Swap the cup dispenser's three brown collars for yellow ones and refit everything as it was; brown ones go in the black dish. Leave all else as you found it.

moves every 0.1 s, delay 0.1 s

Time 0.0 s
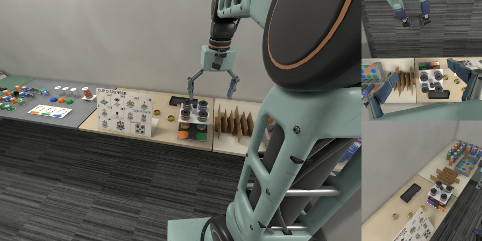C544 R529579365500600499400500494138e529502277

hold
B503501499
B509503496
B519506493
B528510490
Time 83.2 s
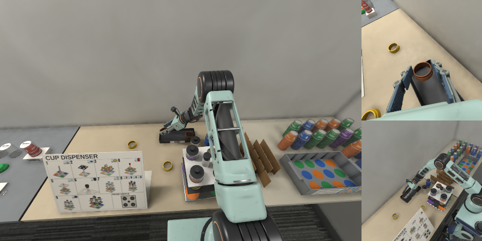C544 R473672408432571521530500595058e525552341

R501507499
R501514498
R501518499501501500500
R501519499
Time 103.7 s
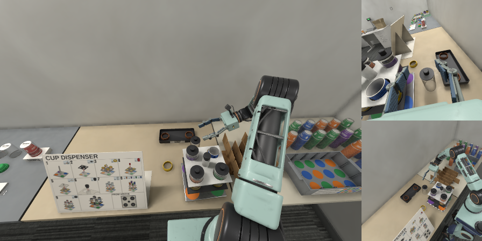C544 R531648381411542486484501599082e566556336

R496509500
hold
hold
R496505499
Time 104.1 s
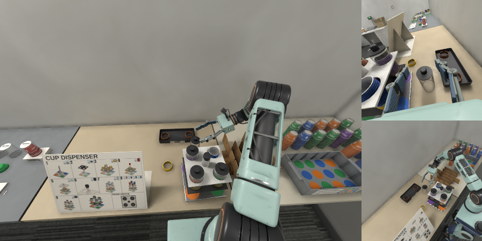C544 R529653382411542485483500599082e566559338

R491512498
R490520498
R492524499
R494526499
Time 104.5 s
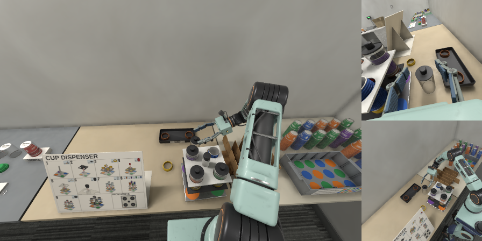C544 R526657381411542485484500599082e565561339

R496525499
R498520500
R498513500
R499506500
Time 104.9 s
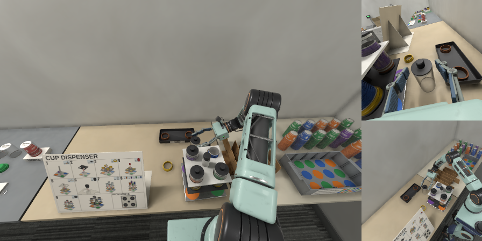C544 R524668381411542485483500599082e565569341

hold
hold
R500500500500500500471
hold
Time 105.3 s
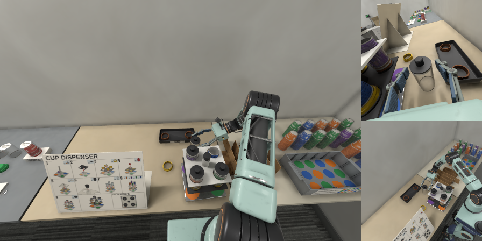C544 R524669381411542485484500599082e565570341

hold
hold
hold
hold
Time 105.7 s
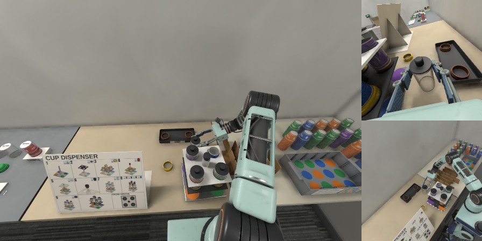C544 R524669381411542485484500599058e565570341

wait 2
R500491500
R500479500
R501465499e494471493
R502455498500501500500e494463489
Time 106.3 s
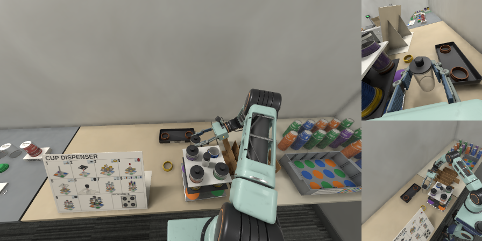C544 R524665381411542485484500599058e565567340

R503450496500503501500e496460485
R505449494499503501500e498462482
R508449491499503501500e498462479
R510450488500502501500
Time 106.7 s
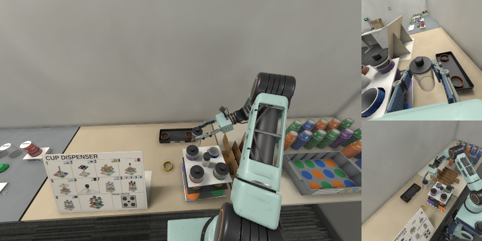C544 R525645379410542489488500599058e563549334

R512453483500502501500
R515456479500502501500
R517462472500503501500
R520468466499503500500
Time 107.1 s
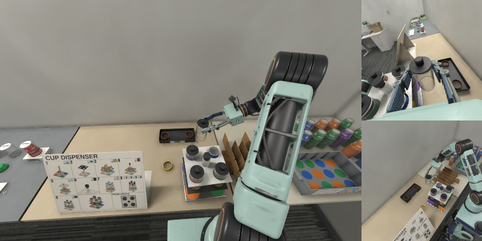C544 R530626373410542492491500600058e562533323

R521479461499503500500
R521490459500503500500
R517502465500502500500
R513510473499502500500
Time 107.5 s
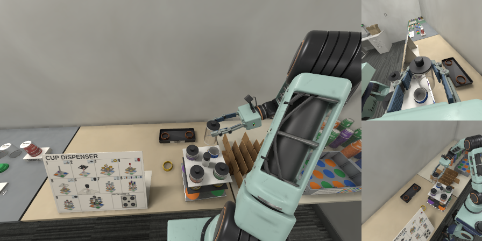C544 R539614356409542499498499600058e563522310

R507515486
R502515494
R500510499500500499500
hold
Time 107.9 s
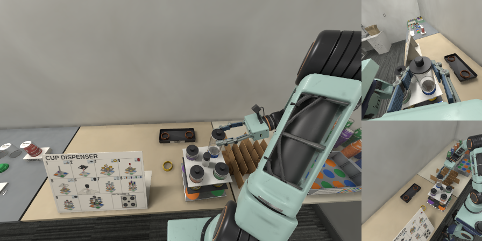C544 R543619348409542500500500600058e565522309

hold
hold
hold
R501500500
R501501500
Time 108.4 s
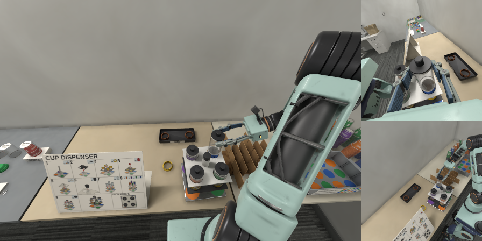C544 R542620349410543500500500600058e565522309

R501503500
R501505500
R500505500
R500505500
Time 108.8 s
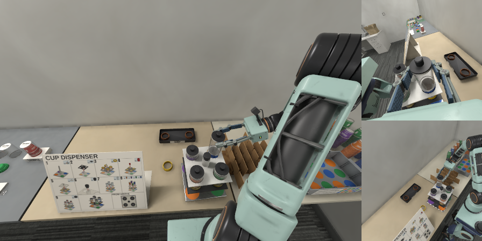C544 R543621349410543500500500600058e566523309

R499506500
R499506500
R499505500
R499505500
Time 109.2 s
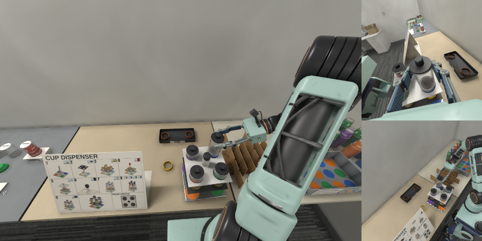C544 R543624349410543500500500600058e567524311

R499505500
R500505500
R500505500
R500505500
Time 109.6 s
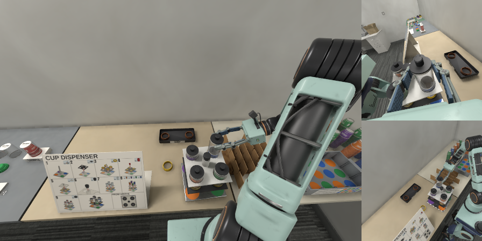C544 R542626349410543500500500600058e567526312

hold
R500501500
hold
hold
R500508500
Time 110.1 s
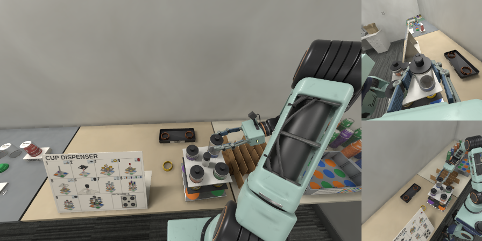C544 R542627349410543500500500600058e568526312

R501517500
R501525500
R501527500
R501522500
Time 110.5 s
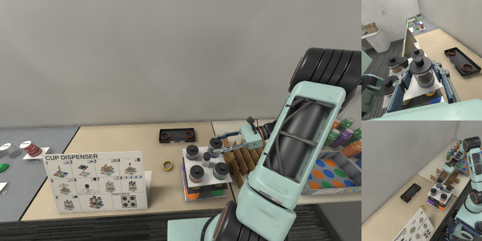C544 R542635348409542500500500600058e570530315

R501516500
R500508500
hold
hold
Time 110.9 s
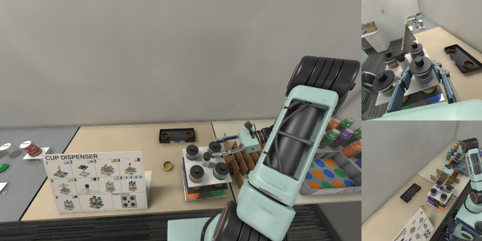C544 R543641348410543500500500600058e573535318

hold
R500502500
R500505500500500501500
hold
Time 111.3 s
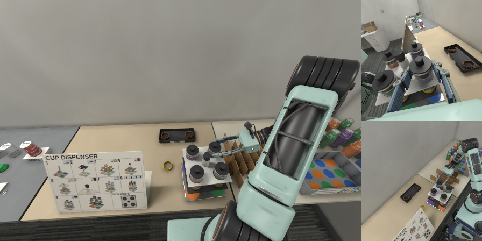C544 R543642348410543500500500600058e573535319

hold
R500500500
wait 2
R500501500
R500502500
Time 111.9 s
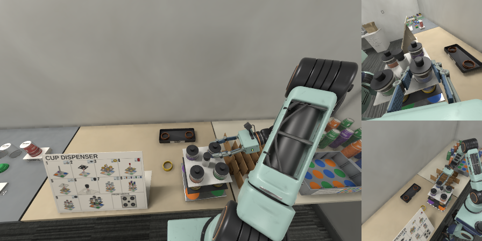C544 R543642349409542500500500600058e573536319

R501503500
R501502500500500500518
R500501500
hold
